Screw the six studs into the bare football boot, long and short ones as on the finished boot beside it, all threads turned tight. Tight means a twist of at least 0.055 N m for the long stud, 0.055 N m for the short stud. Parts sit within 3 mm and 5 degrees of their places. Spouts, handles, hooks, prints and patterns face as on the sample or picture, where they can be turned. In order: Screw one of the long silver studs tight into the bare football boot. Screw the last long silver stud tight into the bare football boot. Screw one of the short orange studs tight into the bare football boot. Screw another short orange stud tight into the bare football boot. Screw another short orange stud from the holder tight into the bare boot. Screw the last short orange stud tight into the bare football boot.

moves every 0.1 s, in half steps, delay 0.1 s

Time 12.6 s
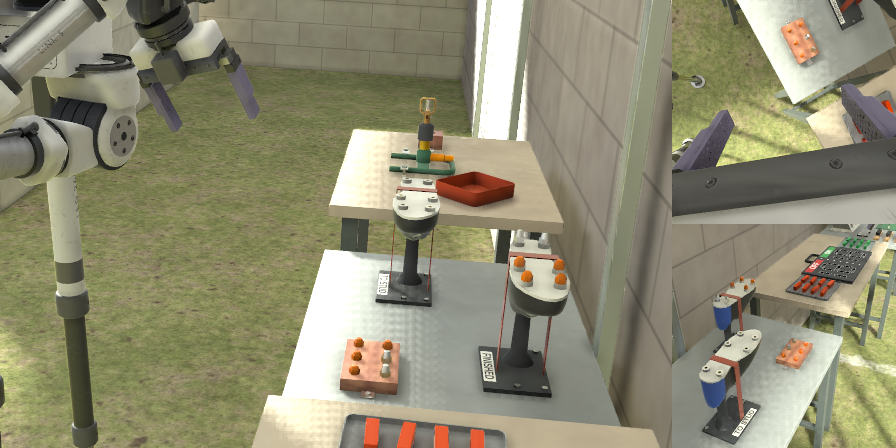C519 R463574558539587529589473463110e381584513

hold
B501503500
B505511500
B509521500
B513530500
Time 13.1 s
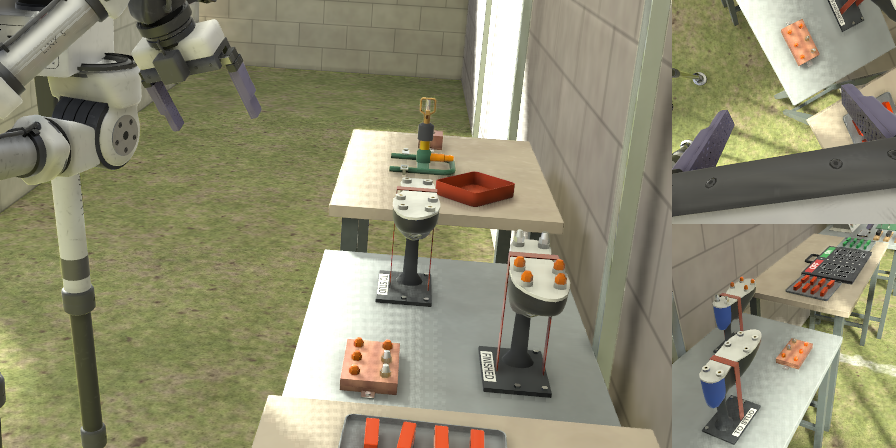C519 R465574561539587529589473463110e383584516

B515533500
B514532500
B511526499
B507516499
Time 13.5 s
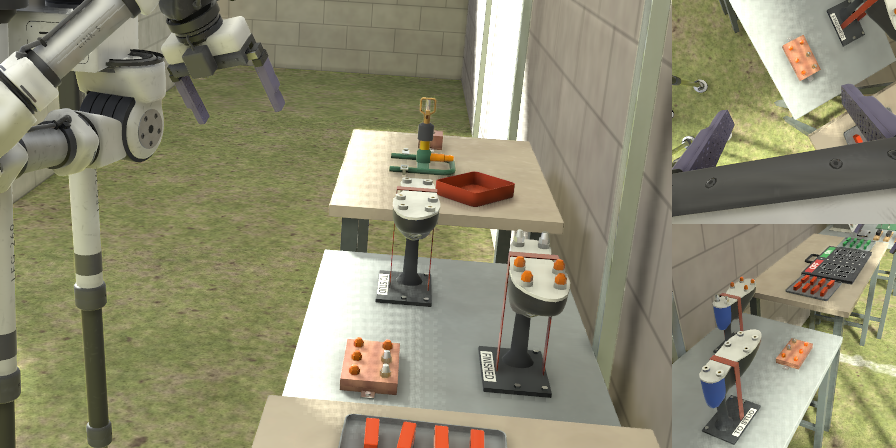C519 R472575572539588529589473463110e388584526

hold
hold
hold
hold
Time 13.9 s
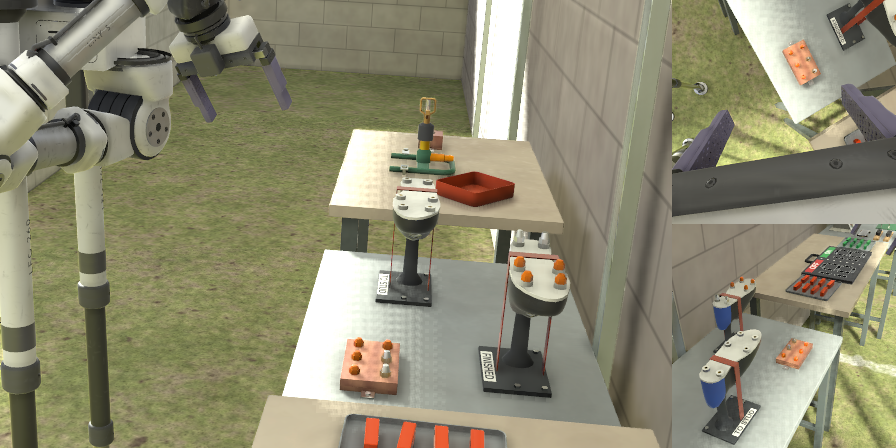C519 R473574574539587529589473463110e390584529

hold
hold
hold
R502504511492486497460
R507510520483472495460
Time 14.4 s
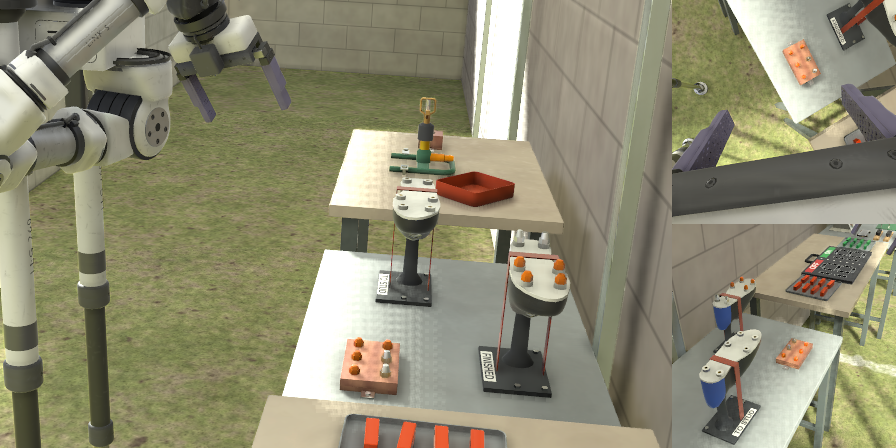C519 R473574574539587529589473463110e391584529

R520524526472458487460e541504487
R534538527463450481500e528498491
R552556526456442476461e541508489
R565568522450436473500e558528484
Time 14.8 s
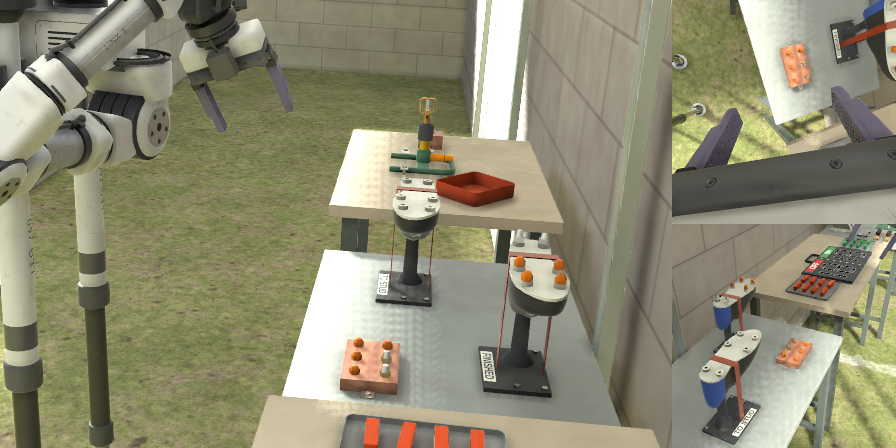C519 R476579579539589524592462493084e396585527

R574578518446428474500
R575578512444424475500
R574580507440420481500e575554491
R574580506439416487500e570542497
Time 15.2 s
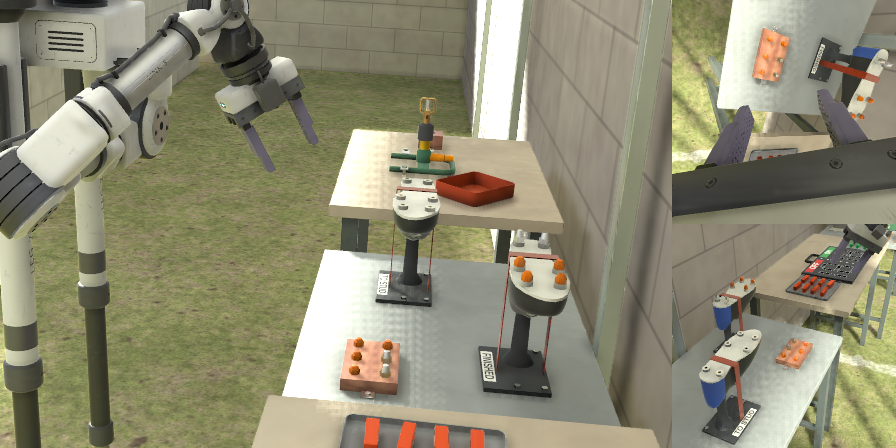C519 R490593583546588512574455550060e410593524

R573582501440412495500e565532500
R573582499443410502500e559524499
R570582495448410509500e560514503
R569584492452412516500e564506504
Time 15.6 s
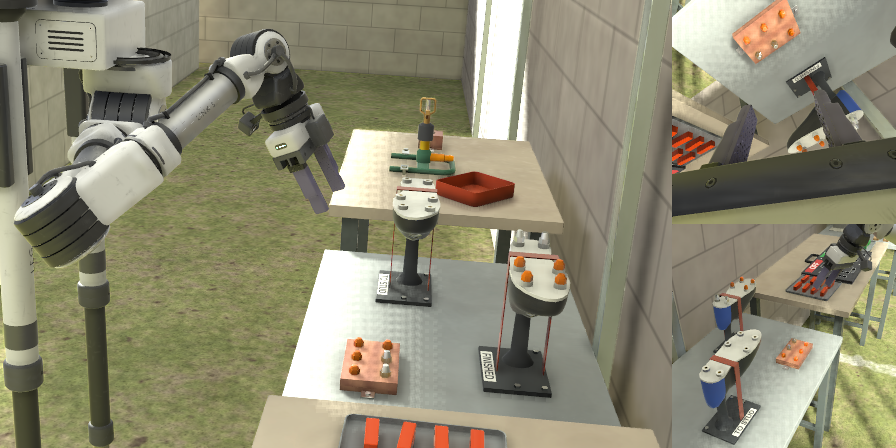C519 R505610583545589504526483595059e423600524

R567584490459414523500e566494504
R563582487466416528500e570488507
R555574486474420532500e570486509
R546566484482426533500e569488513
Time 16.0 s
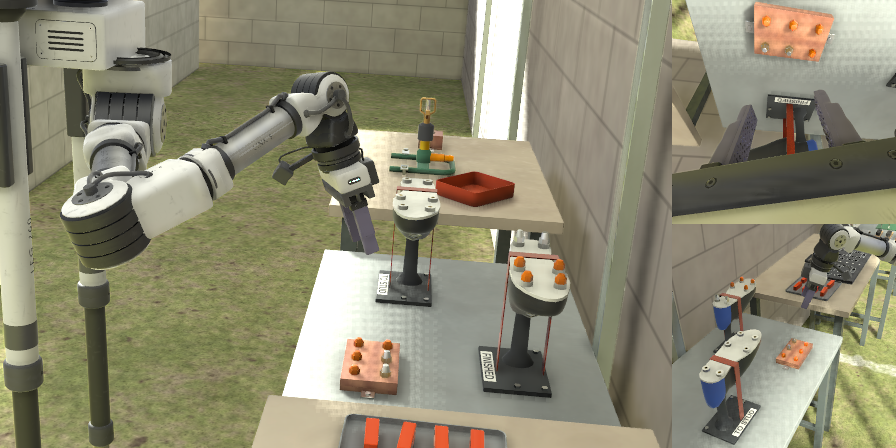C519 R519628582527596501460511591059e440599525

R535554486490434533500e563486514
R525542486494444531500e556488514
R518528489496460524500
R512518492497474514500
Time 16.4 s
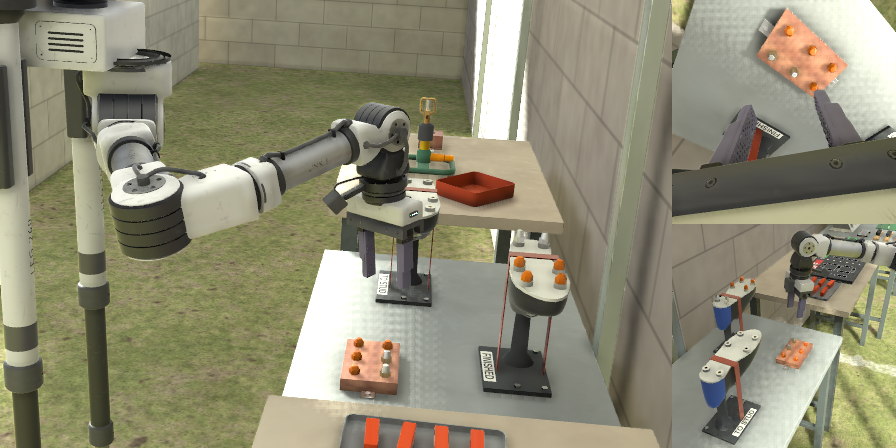C519 R526639579504600501423503564059e451597528

R507510497499488506500
R502504498
hold
hold
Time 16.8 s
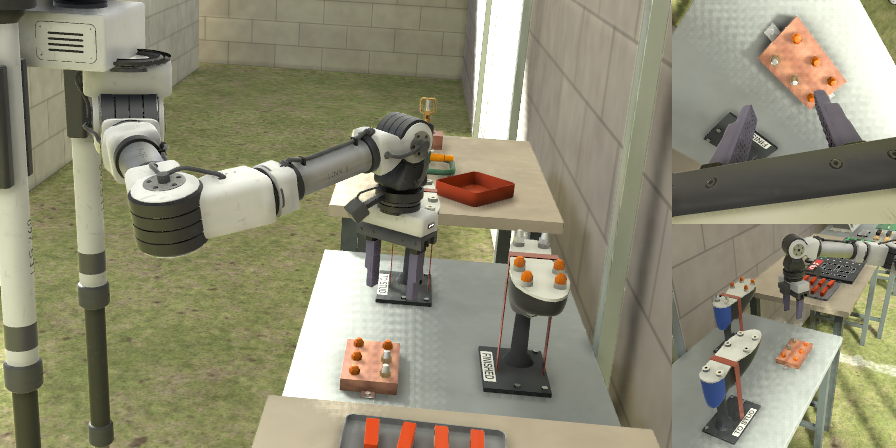C519 R527640578500600501418499558059e453597529

R500512498500500500470
R499528494
R500552488500502500500
R501568486
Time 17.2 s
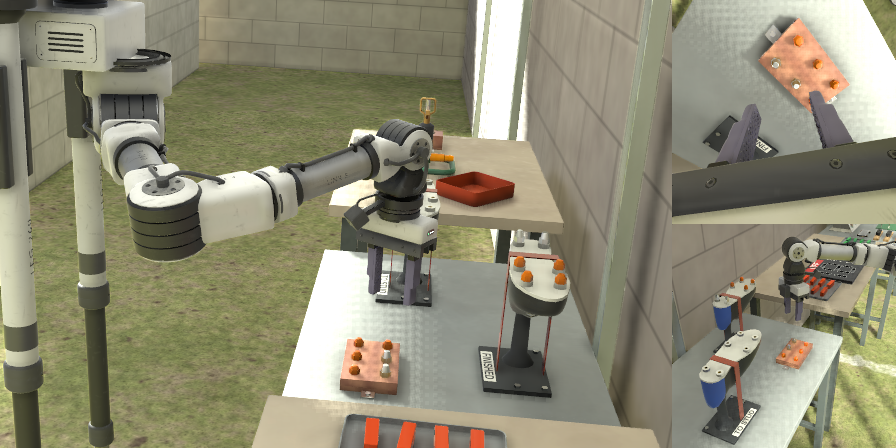C519 R527645577500600500419500558036e452600529

R501574486e487532502
R501568486
R501558486
R500548490
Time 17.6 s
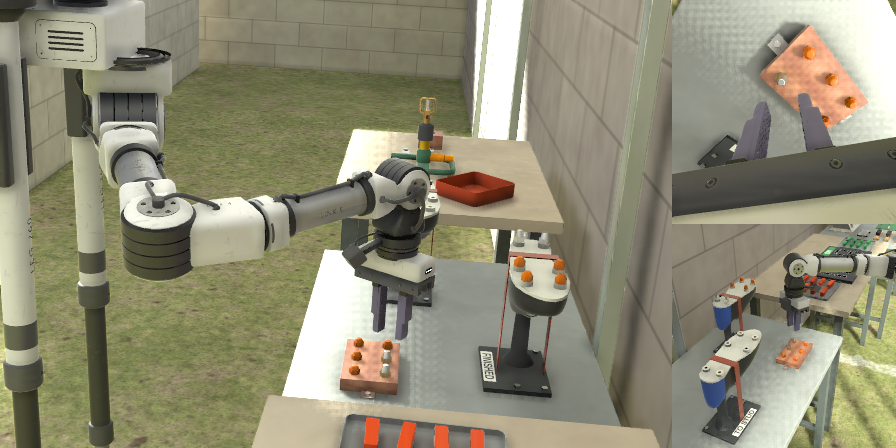C519 R527659574500600501419499558029e449606529

R501534492
R501522496
R500510498500502500500
hold
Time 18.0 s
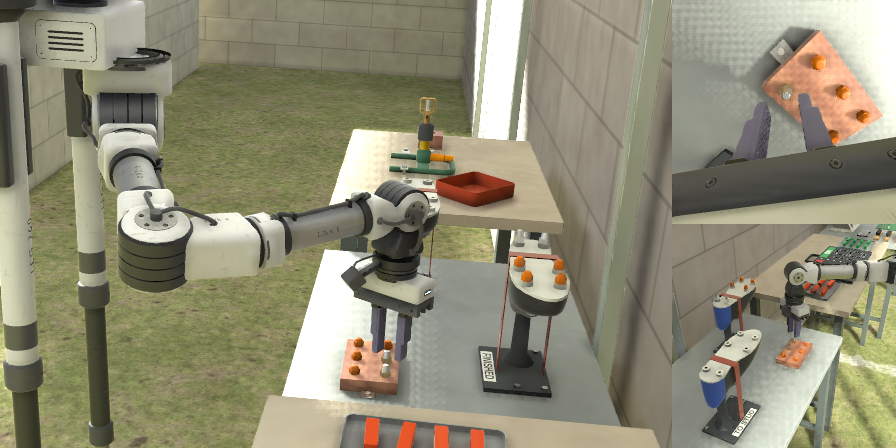C519 R527665573500600501419499559029e448609529

hold
hold
R498512500500498500500
R496524501
R494532501500498500500
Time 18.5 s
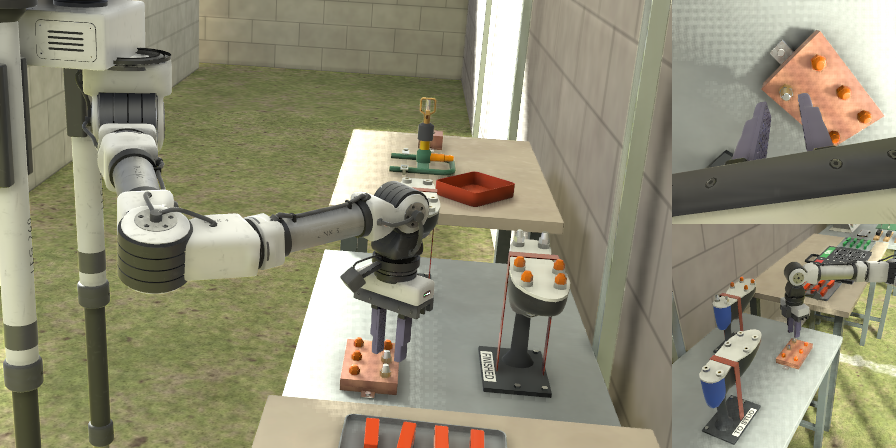C519 R527665573500600501419500559029e448609529

R496530501
R498526500
R500520500
R500514500e500500500
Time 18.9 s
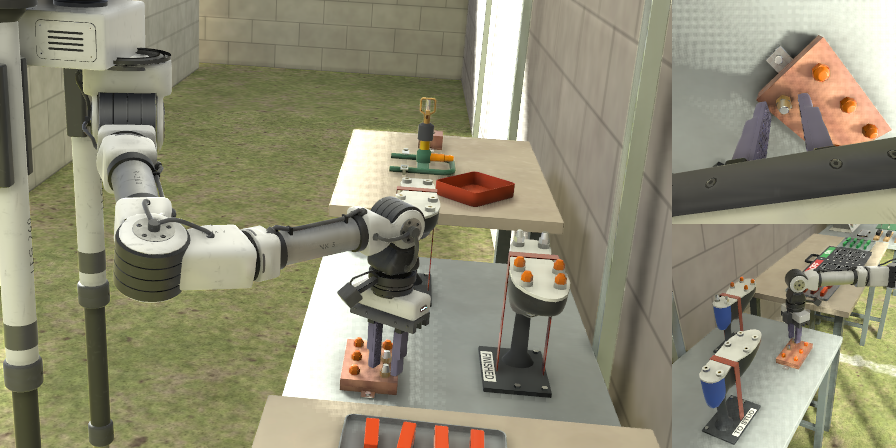C519 R526672573500600501419499558029e447613530

R502510500
hold
R500502500
hold
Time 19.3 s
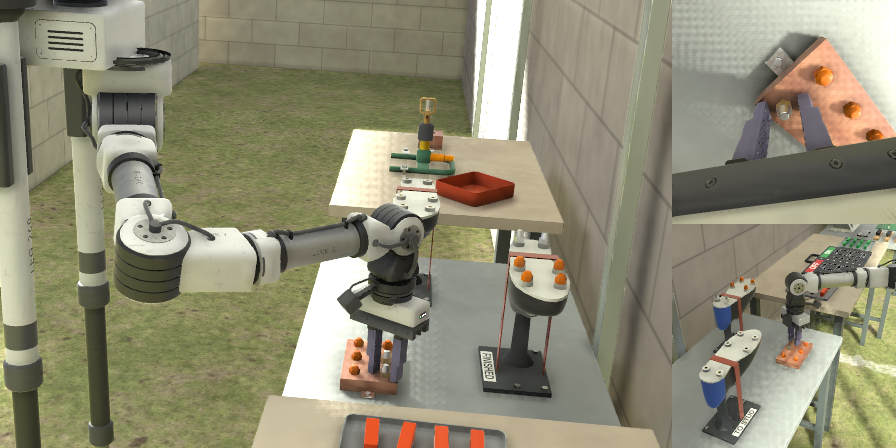C519 R526673573500600500419500558029e447613530

hold
R500498500500498500500
R502496500500498500471
R502494500
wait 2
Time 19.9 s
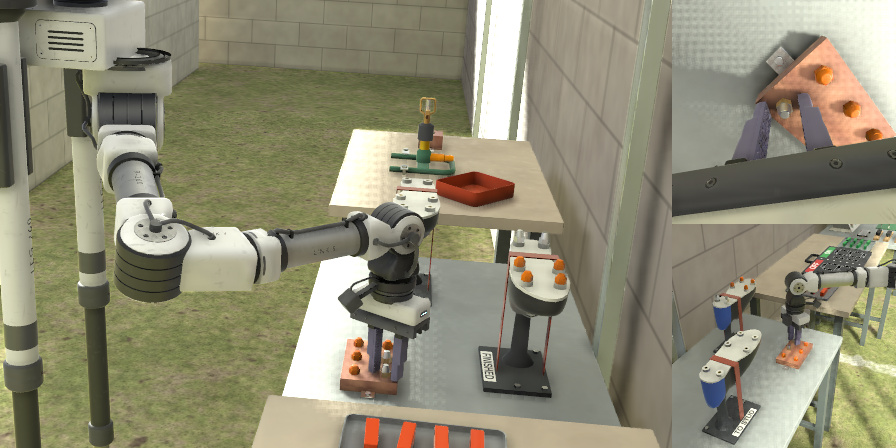C519 R526672573500600500418500557028e447612530

hold
hold
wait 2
R500490502500494500500
R500476502500484500500
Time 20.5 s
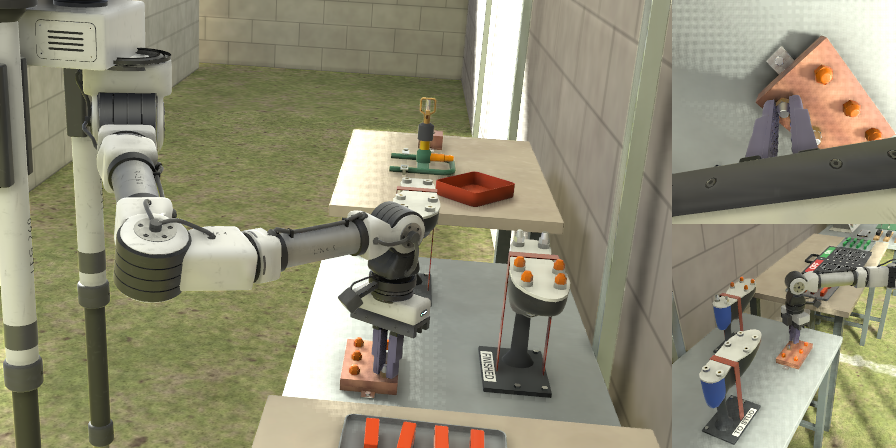C519 R526672573500600500418500557013e447612530

R499456504500468500500
R501438506500454500500
R503420517500440500500
R506406532500430500500e527440497
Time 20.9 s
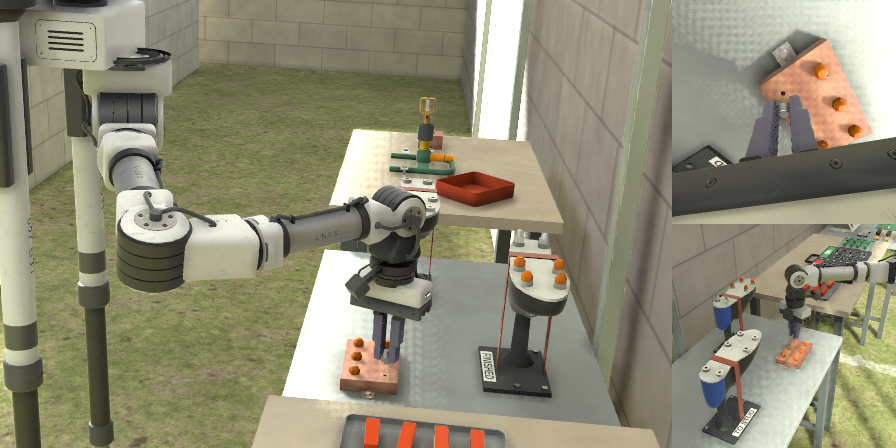C519 R527662574500600500407500536013e449605529

R509398548500422500500e540434503
R513396563500414500500e551440511
R515400576500408500500e563446522
R517408584500402500500e570448529
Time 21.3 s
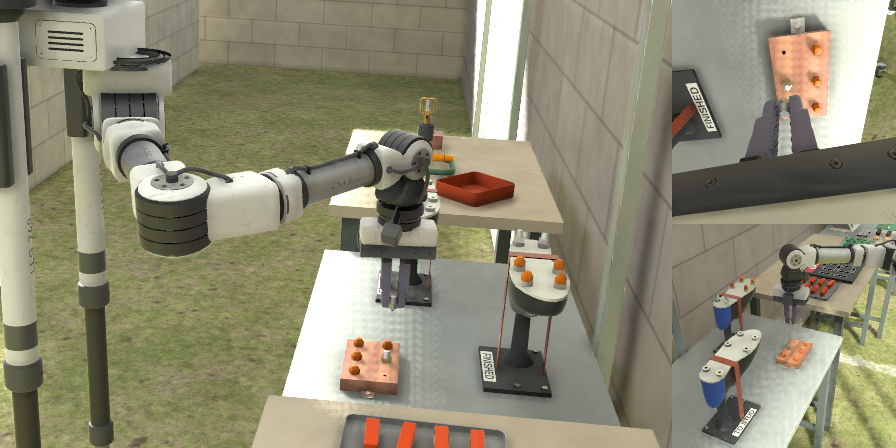C519 R529642584500600500402500481013e459593531

R520414593500398500500
R521420597500396498500e571426544
R520426601500396498500e570430549
R520430603500396498500e566418559
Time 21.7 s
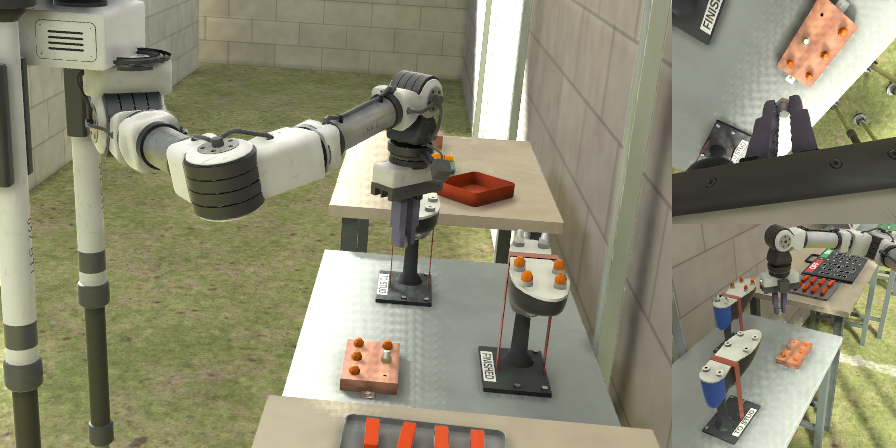C519 R533625603500600499438499422013e474580540

R521438608502396500500e571440568
R523442610500400500500e572456574
R522448614500404500500e572468582
R523454616500408498500e563452589
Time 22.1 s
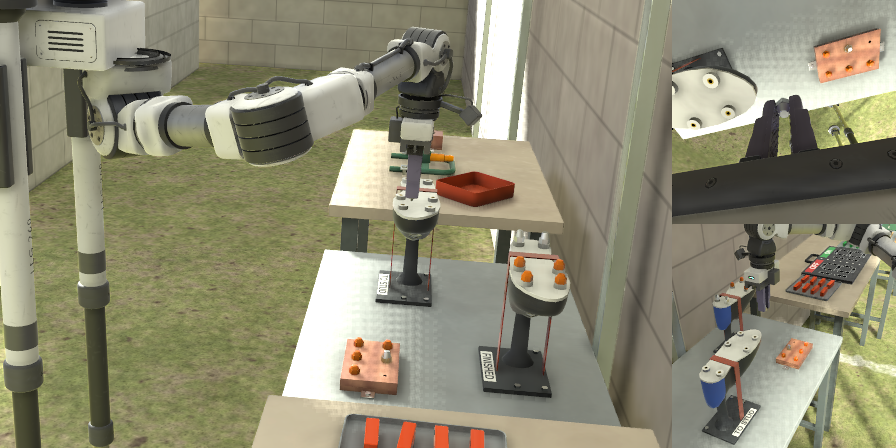C519 R537613625500600500504500400013e489570555

R525462617502416498500e558460592
R524470614502424498500e558482594
R522482604502434500500e551500587
R517490584500444500500
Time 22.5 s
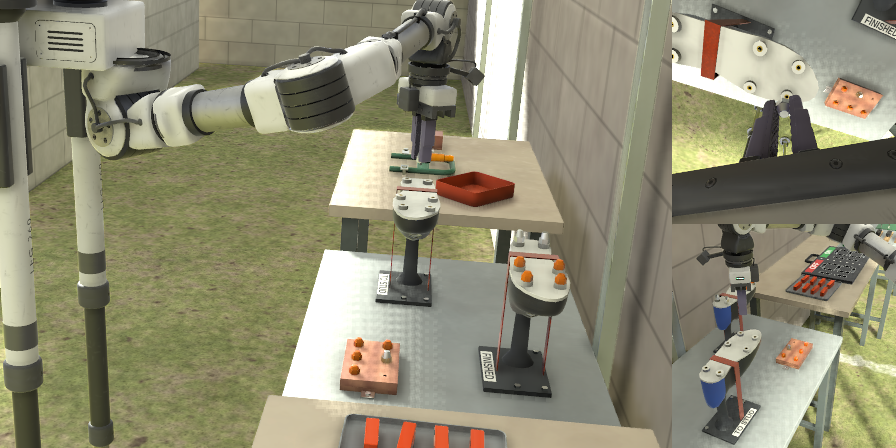C519 R542605648500600500557500418013e500565573

R512498559500460498500
R509500540500474498500
R504502521
hold
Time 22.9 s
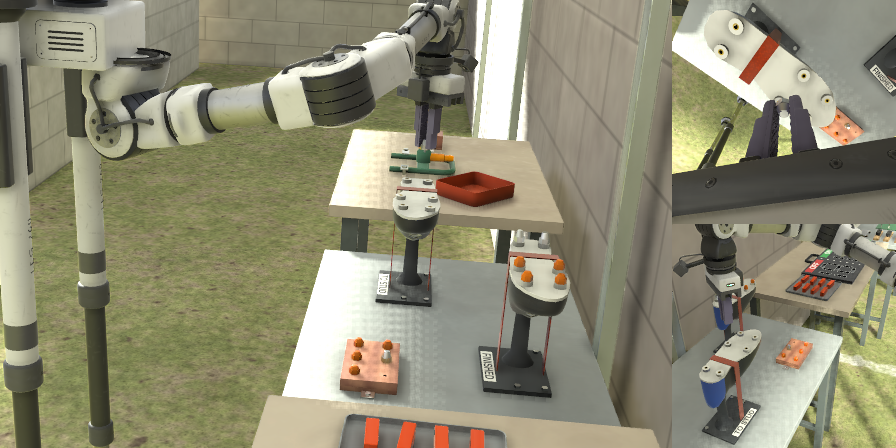C519 R545605659500600500576500435013e504566582

hold
R500500498
hold
hold
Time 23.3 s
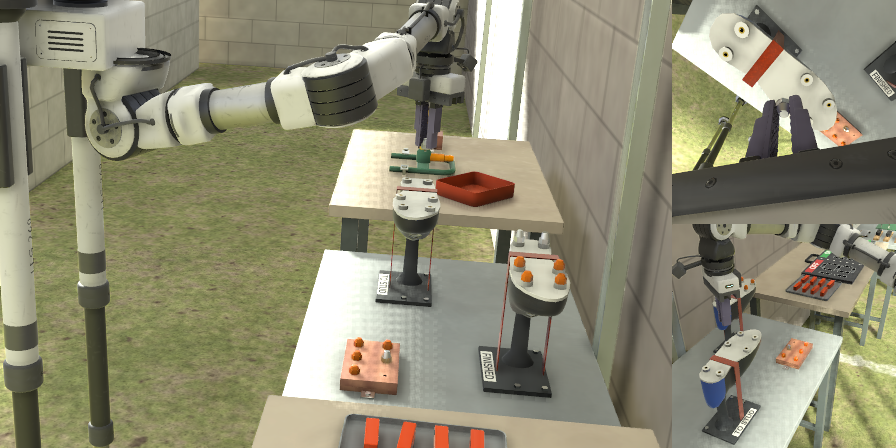C519 R544605659500600500576500435013e504566582

R502506511
R506514523500498500500
R510526543e514506535
R514534555500498500500e518508548
R513536561
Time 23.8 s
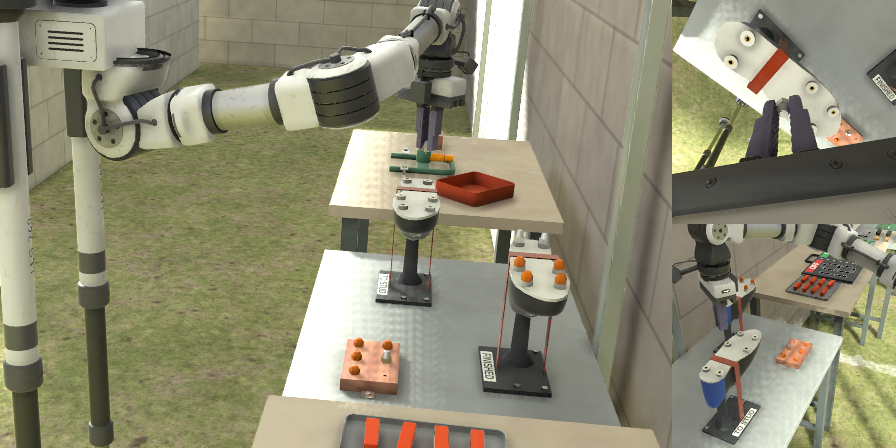C519 R546607664500600500577500436013e506567585

R512534557500498500500
R511528549
R509524538
R507516528
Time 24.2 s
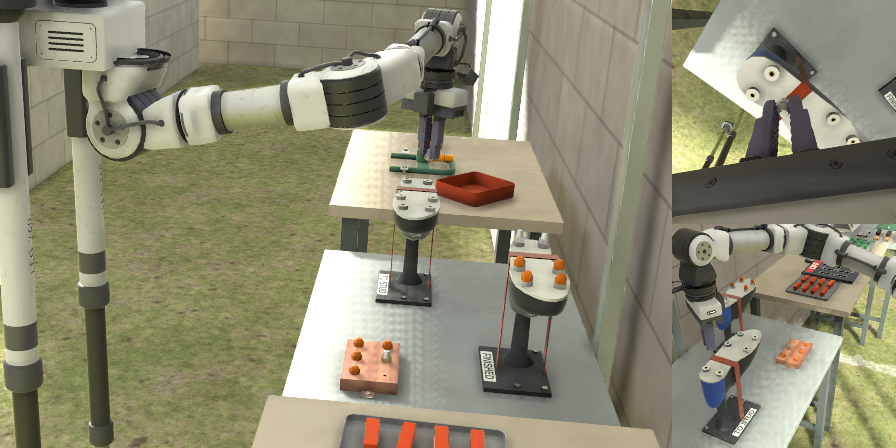C519 R548614675499600499577500437013e509570596

R503510517
R502504509
hold
hold
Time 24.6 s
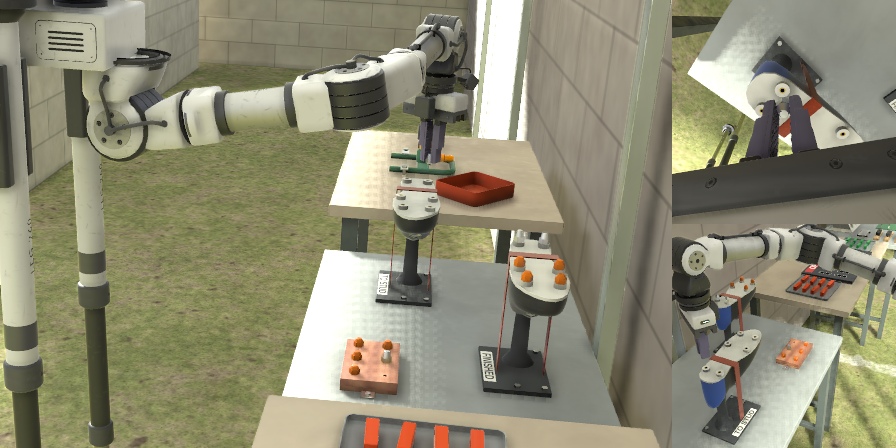C519 R549617679500600499577500437013e510571599

hold
R500512500
R500522500e501506496
R500530502e499506494
R500528502
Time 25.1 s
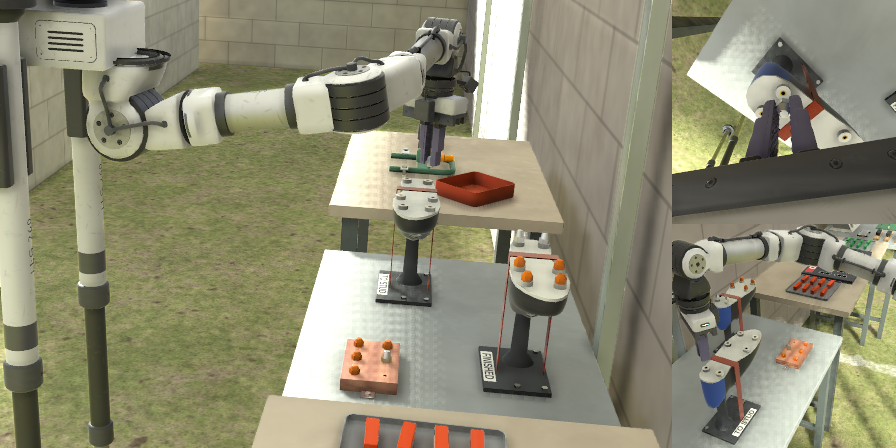C519 R549620679500600499577500437013e511572599

R500524500
R500518500
R500512500
R500508500
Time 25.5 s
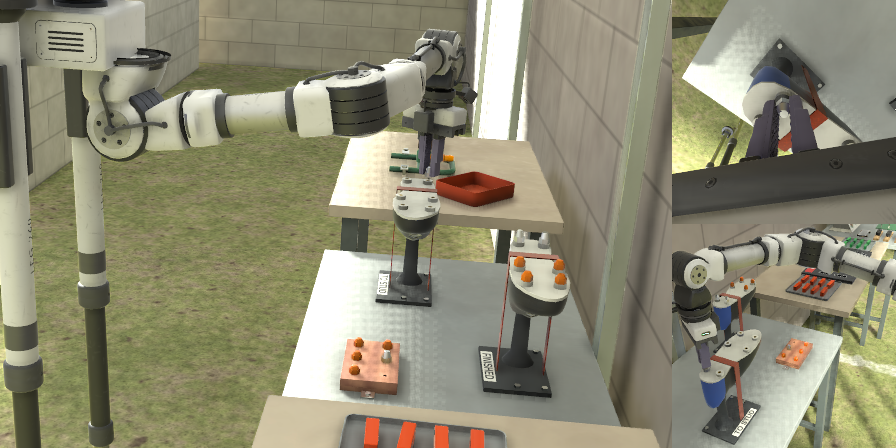C519 R549624679499600499578500437013e511574599

R502506500500502498500
hold
hold
R502504500502548500500
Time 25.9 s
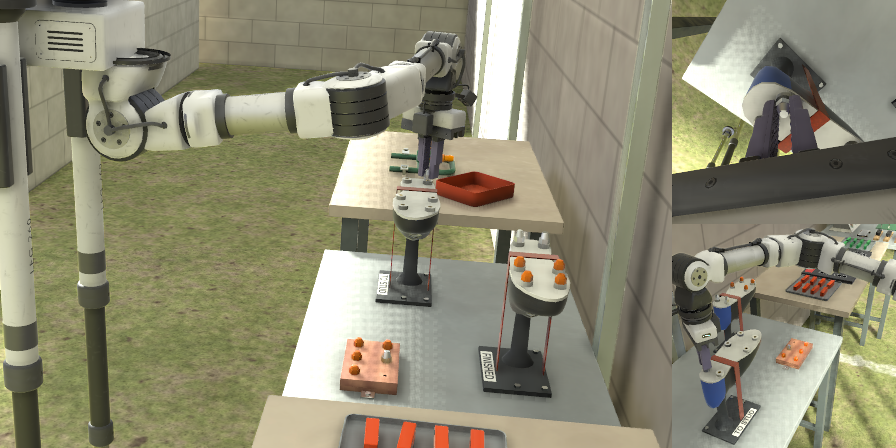C519 R549624679499600499577500436013e511575599

R502504500500594500500e497490495
R502504500500622500500
R502504500500626500500e496484497
R502504500500626500500
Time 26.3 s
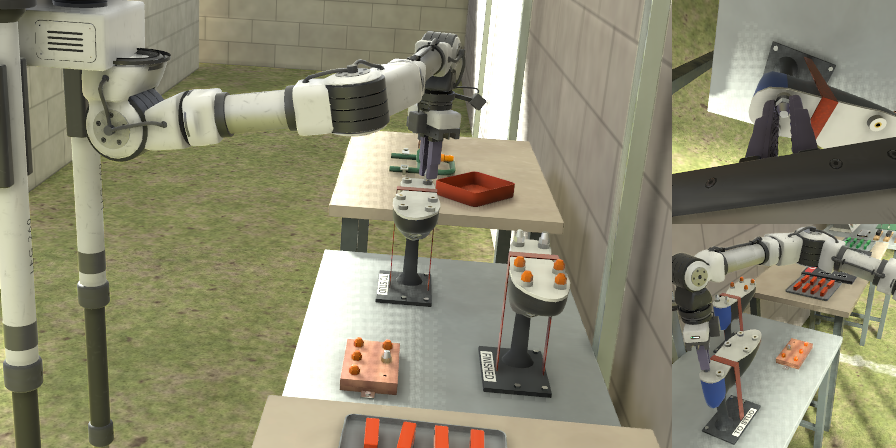C519 R549624679500600500536500407013e511573599

R502504498500626500500e496484497
R502504498500626502500
R502504498500626502500e496486497
R502502500500626502500
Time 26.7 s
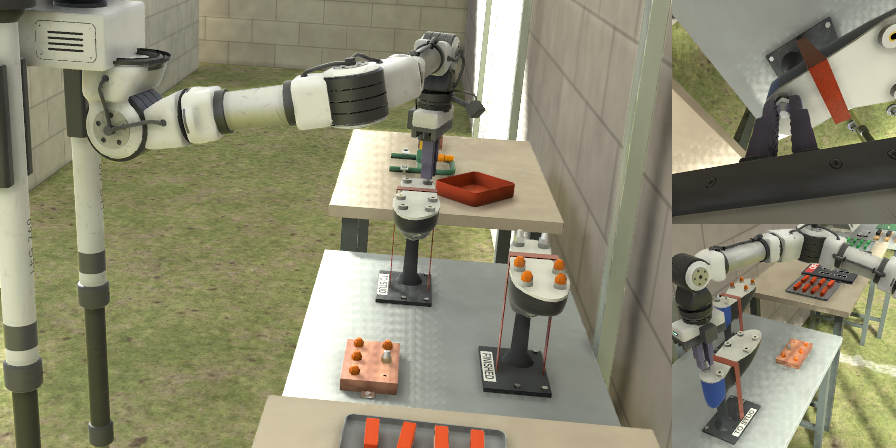C519 R549624679500600500453500412013e510570598

R502502500500628502500e496482501
R500502500502628502500
R500502500502626502500e496480501
R500502500502626502500
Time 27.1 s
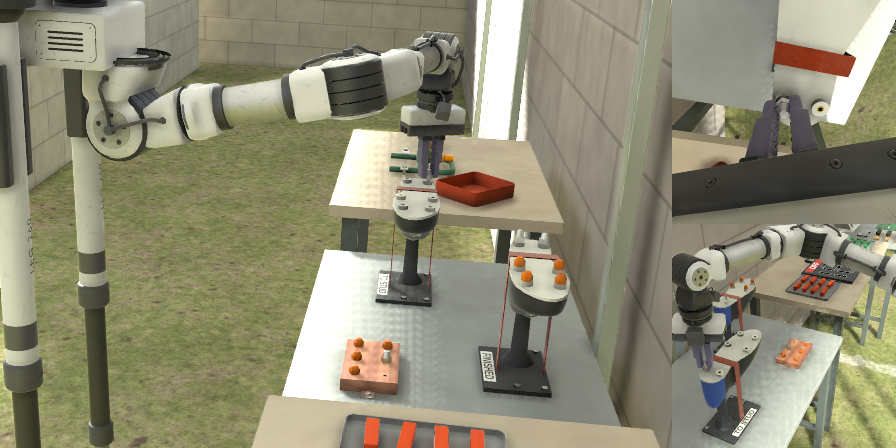C519 R549624679501600500401501489013e509566599

R500502500502626502500e494478501
R500502500502624502500
R500502500502624502500e493478503
R500500500504624503500
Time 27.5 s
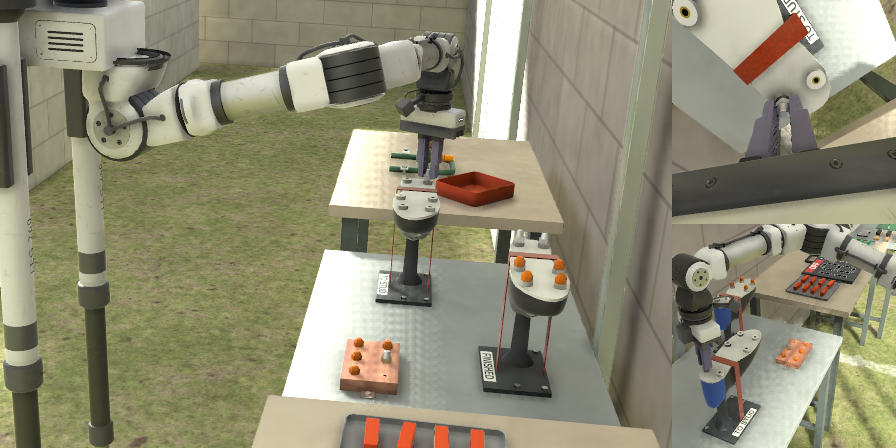C519 R549624679501600499427501568013e508562599

R500500500504626503500
R500500500504626503500e501502496
R500500502504626503500
R500498502504624503500e503508496
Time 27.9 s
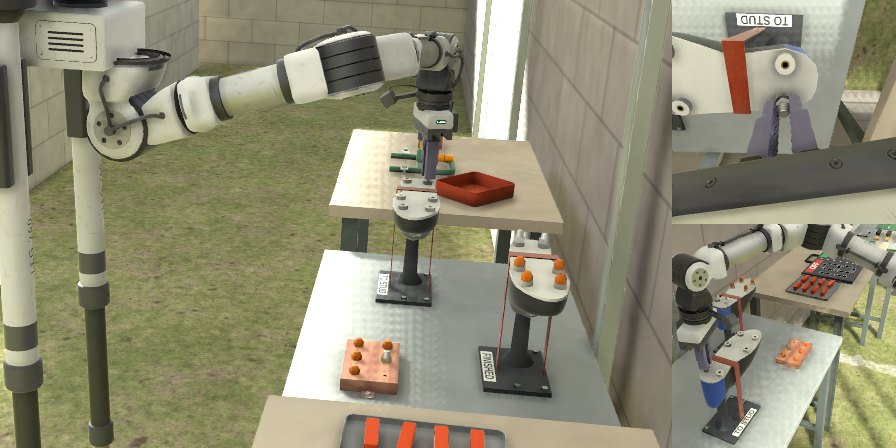C519 R549624679501600499494501600013e507560600

R500498502502624502500
R500498500504624503500
R500498500504624503500e500500498
R500498500502624502500e501506496
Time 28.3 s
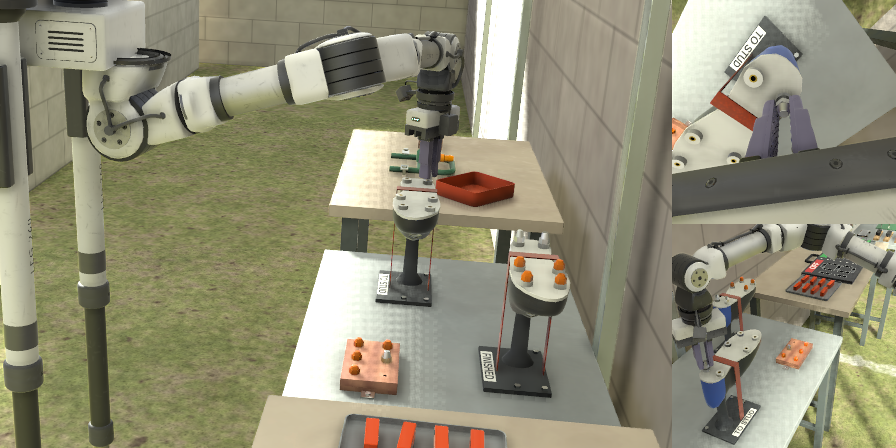C519 R549624679500600499571500570013e507560600

R500496502502618502500
R500496502502578500500
R500496502502534500500
hold
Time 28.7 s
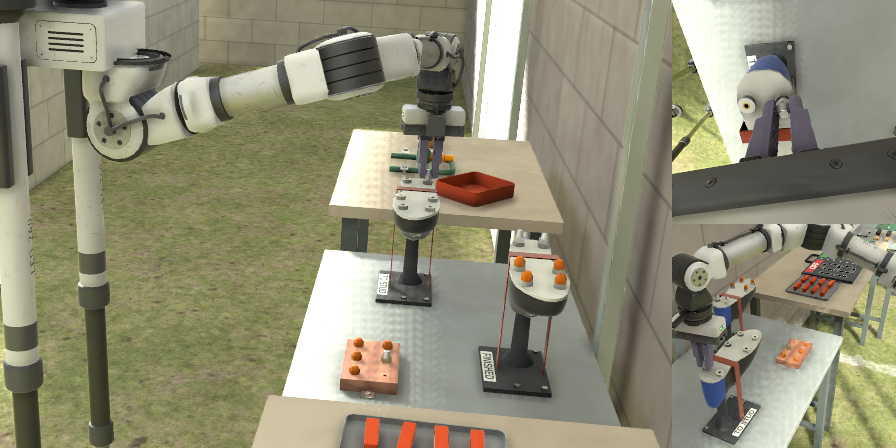C519 R549624679500600499600500501013e507560600

hold
R500498500
R500500500502498500510
R500502500502498500509
hold
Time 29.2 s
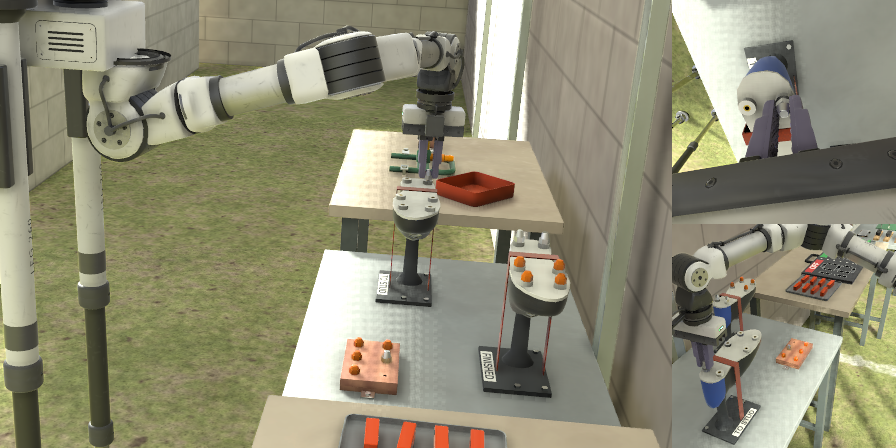C519 R549624679500600499600500500013e507560600

hold
hold
R500500500
hold
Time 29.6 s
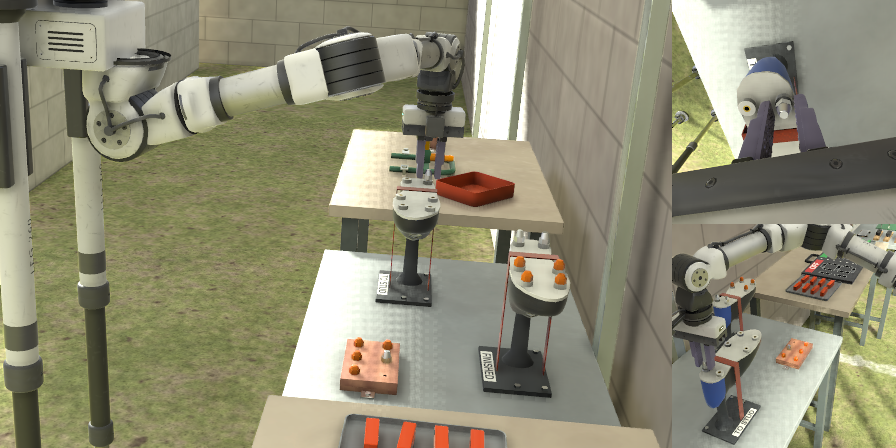C519 R549625679500600500600500500022e507560599

hold
R500500500500452500500
R500500500500404498500e506516499
R500500500500376498500
R500500498498374498500e505518497
